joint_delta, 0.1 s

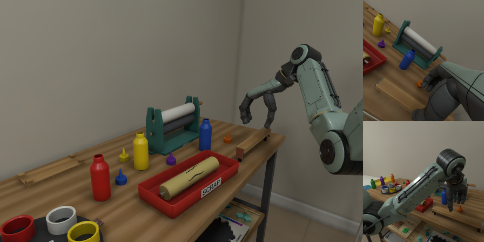R joints 56 25 104 30 -103 -40, 480 -399 116, 0 0 -100, 100 -5 0, 60, tips 20 17 149, 27 96 150, 5 96 150, -17 96 146. Torso joints 659. Base. Camera 215 469 403, 54 -78 -32, -82 -57 2

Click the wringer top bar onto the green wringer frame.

R499493490498515492496t500503500i500499500m500498500r500498500 B500500500
